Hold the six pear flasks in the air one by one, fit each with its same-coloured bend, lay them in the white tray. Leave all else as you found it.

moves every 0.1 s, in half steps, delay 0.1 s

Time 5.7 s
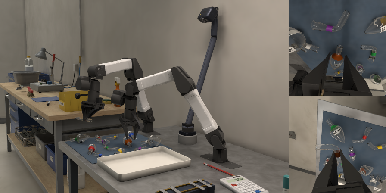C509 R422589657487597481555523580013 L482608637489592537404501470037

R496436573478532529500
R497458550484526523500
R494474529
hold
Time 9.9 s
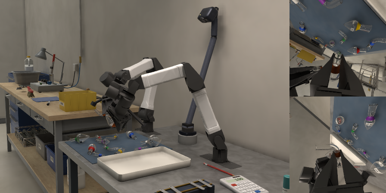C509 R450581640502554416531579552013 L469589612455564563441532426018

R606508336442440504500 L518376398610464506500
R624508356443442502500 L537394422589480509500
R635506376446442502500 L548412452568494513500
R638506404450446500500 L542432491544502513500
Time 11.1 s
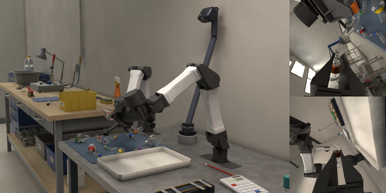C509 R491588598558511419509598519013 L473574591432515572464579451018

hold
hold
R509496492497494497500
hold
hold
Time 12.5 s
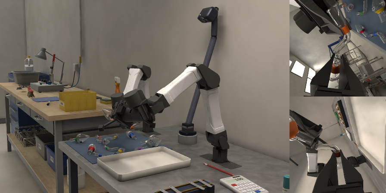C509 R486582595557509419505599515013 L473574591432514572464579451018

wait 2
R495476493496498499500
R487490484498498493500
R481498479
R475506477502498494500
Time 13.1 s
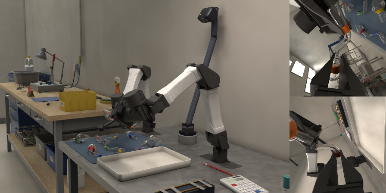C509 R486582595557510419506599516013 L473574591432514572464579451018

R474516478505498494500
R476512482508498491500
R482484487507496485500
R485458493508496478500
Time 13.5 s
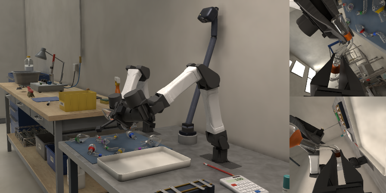C509 R483582593558509419508598516013 L473574591432514572464579450018

R491446498517496464500
R496440502527494452500
R499436504532494446500
R500436506534494447500
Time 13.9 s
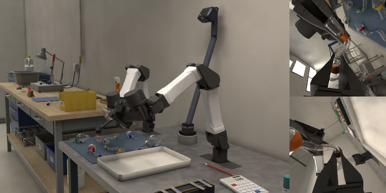C509 R483580593561507421519595523013 L472574591431514571464578449018

R497454503533496452500
R494478500531496460500
R494490500524498471500
R496496499517498480500
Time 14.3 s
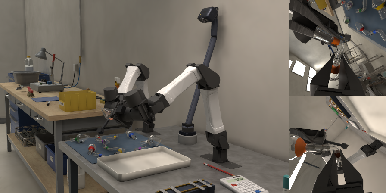C509 R483576593564505424538584538013 L472574591431514571464578449018

hold
hold
hold
R491504495504498498500
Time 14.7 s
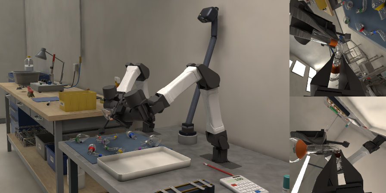C509 R483576593565505424543580542013 L472574591431514571464578449018

R482500490499500502500 L517484520503508503500
R462462483484510513500 L522502524508512494500
R437418479465524526500 L530524530514514480500
R413380476450534534500 L545536543520520470500
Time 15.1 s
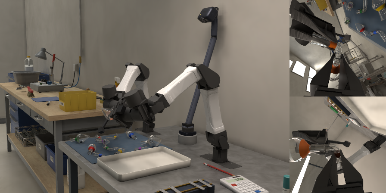C509 R482575592565505424543580542013 L472574591431514571464578450018

R390338476436546545500 L562546557529526459500
R369296482420556555500 L577554570537532450500
R349252491404568565500 L595560583546538439500
R327208501387580575500 L613566595553544430500
R308170511374588582500 L628570605560550422500
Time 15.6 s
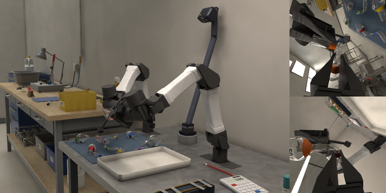C509 R480574592563505423542581540013 L473575592432515572465580451018

R307164513372590584500 L633570606561550421500
R312172512375588581500 L628570602559548424500
R336214503391576571500 L612564591552542434500
R362262494410562560500 L592554574542536447500
R388312487428548549500 L570544559532528459500
R416366485446534536500 L549534541522522471500
R459436489475516518500 L524514518509510489500
R501498498500498500500 L501490496496498505500
R525526508513488490500 L487478484491492514500
R535540514520484485500 L481472479489490517500
R522526508512490492500 L487480487493494512500
R504510501504496498500 L496490499495498506500
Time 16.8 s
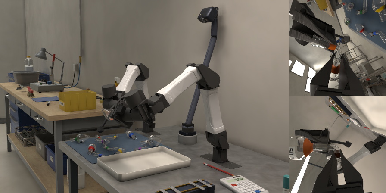C509 R481574592564505424543581541013 L472574591431514571465579450018

R494504500503500500500 L496492502496500505500
L497492500
hold
hold
R500504500503498500510
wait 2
R500502500500498500500
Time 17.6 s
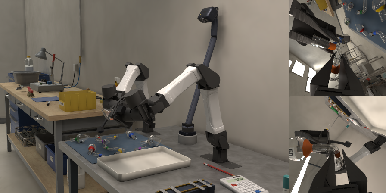C509 R481574592564505424543580541023 L472574591431514571464579450018

R495496512499498502500
R487488534497498503500
R478484552
R468484567499498504500
R463488569507504501514 L488502495494494500500
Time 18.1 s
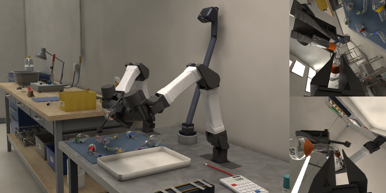C509 R479575594564505423543581541023 L472574591431514571464579450018

R460498560520516498500 L475520489489486491500
R464520564539528491500 L461546478475474479500
R471546578561540483500 L450574460459460465500
R478572604581550482500 L460600445437454450500
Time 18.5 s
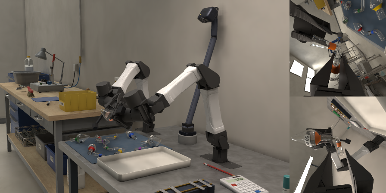C509 R472573601560509420545579542037 L471576590429518568468578446018

R489592634595554483500 L487628429418452433500
R510610660606554482500 L531642414402458421500
R534624677615550484500 L578640401393468410500
R556634691621544487500 L613624396391480406500
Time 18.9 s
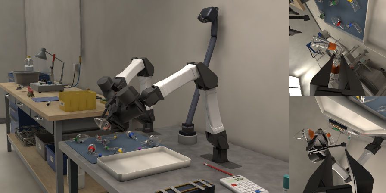C509 R470578613544531416560560553037 L465585583423548543495563422018

R574634701626540490500 L631600396398492407500
R584622708628538500500 L624586408412500418500
R580602716632538514500 L601586423430506434500
R560576718628536531500 L574584442450506450500
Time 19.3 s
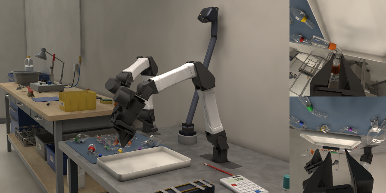C509 R481595637533572439572523565037 L479601571449586504520516403018

R534552714622534548500 L548576459467506467500
R508540700610530558500 L533564476
R486542679596524560500
R474544637573518553500
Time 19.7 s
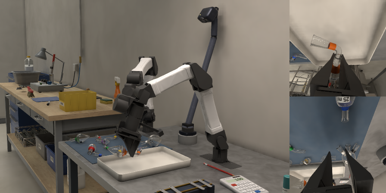C509 R489603658518596476576502565037 L485608565462592491520499402018

R468546588545514540500
R470540545524512528500
R477526518510508519500
R484516500
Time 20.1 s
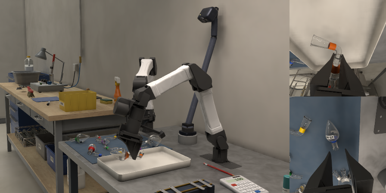C509 R487609674498600504579499561037 L487610565465593490519497402018

hold
hold
hold
hold
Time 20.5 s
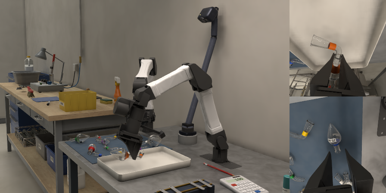C509 R486610674494600504580502560037 L487610565465593490519497402018

hold
R500528503501500498500 L494534498500502500500
R502546501500498494500 L494548495503502503500
R500562503 L492562494
R500568500 L494566495504502501500
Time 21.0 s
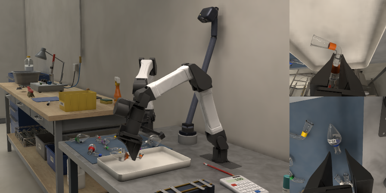C509 R486612674494600504580502559037 L487612564464593490520497402018

R500564494498498493500 L491560495
R498556490497498495490 L488548493
L488534493
R501528490495498496500
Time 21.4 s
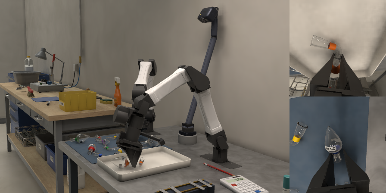C509 R485620675495600505580501559027 L487619564465593491519498402018

hold
L497520495502500501510
L498520496503500500509
hold
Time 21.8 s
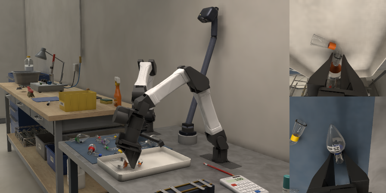C509 R485621674495600503580502560027 L485619564463593491519498402028

hold
R505512504501498496487 L501512496
L498474496500500503500
L497430497499500507500
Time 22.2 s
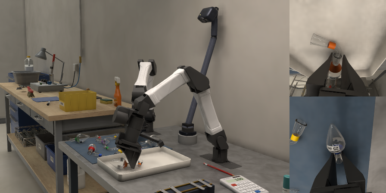C509 R485621674495600503580502560018 L485619564463592491519498402027

R505512504501500496492 L502396501
R503506503 L501368508499502507506
R504480495497500497500 L488362521500510506500
R503450490494502498504 L478380536503518497500
